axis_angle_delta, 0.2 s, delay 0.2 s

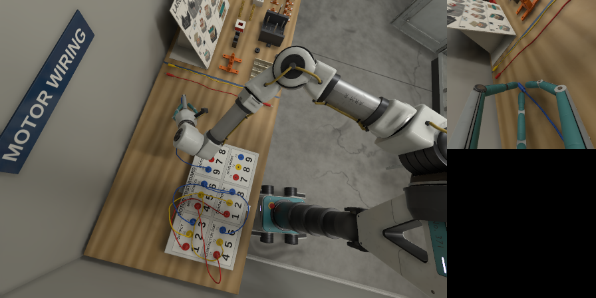R 667 -458 38, 16 -75 -64, -13 63 -77, 20, tips 0 -16 200, 14 8 200, -14 8 200. Base. Camera 565 -60 847, -10 -25 -96, -99 -7 12

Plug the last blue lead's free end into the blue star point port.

position: 1.0 -0.7 -1.5; gripper: 2.0; index: 0.0 0.0 0.0; middle: 0.0 0.0 0.0
base: 0.0 0.0 0.0
